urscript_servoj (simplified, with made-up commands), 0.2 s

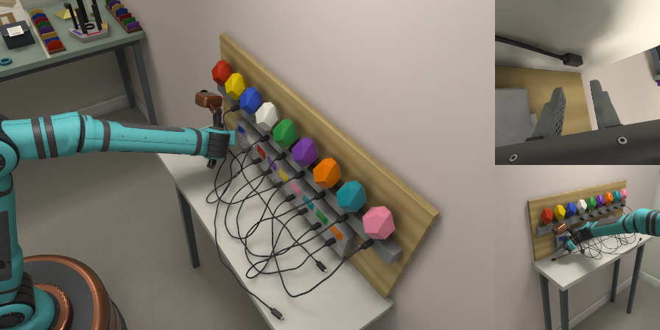R joints -16 14 102 65 53 -99, 774 372 874, 17 81 -56, -98 21 0, 31. Camera 682 -624 1761, 13 68 -72, 98 -18 0
servoj([-0.2770, 0.2419, 1.7882, 1.1430, 0.9274, -1.7345])
rq_move(182)

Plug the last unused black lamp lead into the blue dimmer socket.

servoj([-0.2787, 0.2461, 1.7967, 1.1623, 0.9203, -1.7727])
